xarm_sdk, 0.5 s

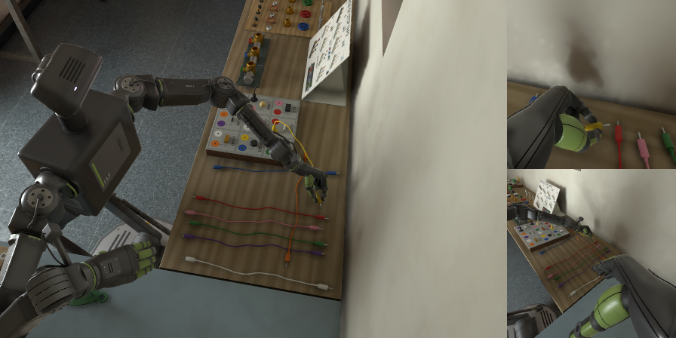R 323 -279 378, -31 39 -87, 77 64 1, 96, tips 15 -12 123, 21 106 124, 4 106 125, -13 107 122, -28 104 102. L 703 245 42, 41 -56 -72, -81 -59 -1, 2, tips 16 -35 125, 16 -59 126, 7 -44 66, -10 -42 58, -22 -41 53. Base. Camera 713 -546 1247, -18 56 -81, 94 34 2
right.set_servo_cartesian([323.1, -279.4, 377.6, 179.6, -29.8, 129.9])
right.set_gripper_position(850)
right.move_thumb(15.0, -12.1, 123.1)
right.move_index(21.1, 105.7, 124.2)
right.move_middle(4.0, 106.3, 125.3)
right.move_ring(-12.5, 106.7, 121.6)
right.move_little(-28.1, 104.4, 102.2)
left.set_servo_cartesian([703.4, 245.3, 41.6, -179.0, -44.0, -54.9])
left.set_gripper_position(14)
left.move_thumb(16.1, -34.8, 124.7)
left.move_index(15.6, -58.8, 125.8)
left.move_middle(6.8, -43.9, 65.9)
left.move_ring(-10.1, -41.6, 58.5)
left.move_little(-21.7, -41.1, 53.2)
base.move(0.0, 0.0, 0.0)

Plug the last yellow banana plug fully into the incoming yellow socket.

right.set_servo_cartesian([323.0, -279.4, 377.6, 179.6, -29.8, 129.9])
right.move_thumb(14.9, -12.0, 123.1)
left.set_servo_cartesian([664.7, 265.2, 83.4, -179.1, -30.8, -68.3])
left.set_gripper_position(0)
left.move_thumb(18.1, -43.1, 121.9)
left.move_index(17.6, -50.0, 123.0)
left.move_middle(6.8, -44.9, 63.9)
left.move_ring(-10.1, -42.9, 56.8)
left.move_little(-21.9, -41.1, 51.5)
base.move(0.0, 0.1, 0.0)
